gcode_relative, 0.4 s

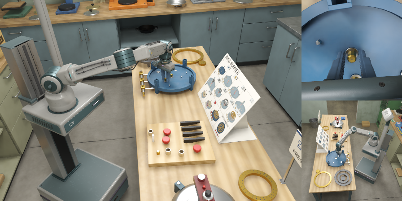R 429 521 60, 0 1 -100, -97 23 0, 25. Base. Camera 1044 -694 922, -41 68 -60, 87 49 -5

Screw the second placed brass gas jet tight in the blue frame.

G91 G1 X-0.3 Y-0.1 Z-0.4 A0.0 B0.0 C-0.3 S0.4
